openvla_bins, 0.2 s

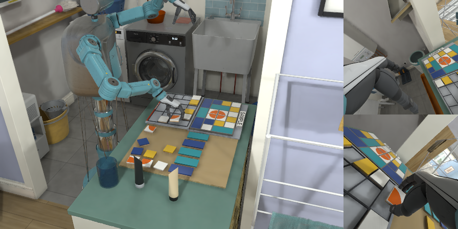R 22 14 1919, 13 88 46, 93 5 -36, 49, tips 15 16 124, 21 79 126, 4 80 125. L 72 -548 2014, 1 85 52, -100 -1 4, 96, tips 15 12 123, 21 -106 124, 4 -106 125. Base. Camera 1084, -1 -85 -52

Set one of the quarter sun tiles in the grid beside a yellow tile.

135 106 163 126 130 123 89 128 128 128 128 128 128 128 128 128 128 128 128 128 128 128 255 128 128 128 128 128 128 128 128 128 128 128 128
